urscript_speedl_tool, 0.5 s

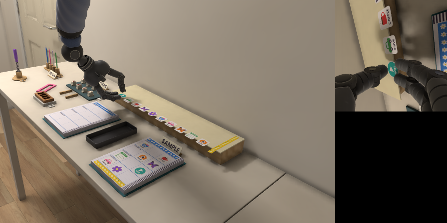R -181 501 1179, 57 73 39, -67 68 -29, 11, tips 0 -17 177, 15 16 178, -15 16 178. Camera 530, 2 44 90, 100 -5 0

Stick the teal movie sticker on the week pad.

speedl(in_tool([-0.012, -0.046, -0.069, 0.00, 0.00, 0.00]), a=5)
rq_move(237)
set_thumb([0.000, 0.000, 0.000])
set_index([0.000, 0.000, 0.000])
set_middle([0.000, 0.000, 0.000])
